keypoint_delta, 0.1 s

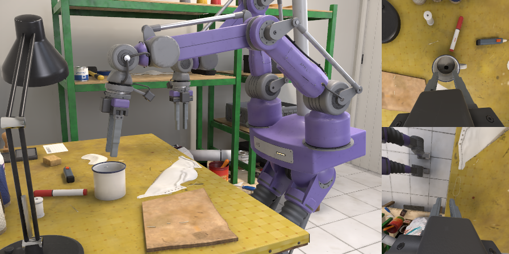R -36 292 1300, 0 100 0, -89 0 -46, 20. L -205 259 872, -15 99 -7, -45 -1 89, 36. Camera 384, 0 22 98, 100 0 0

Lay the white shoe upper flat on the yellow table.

R501500459514501506486501492 L529491488515503507517503508
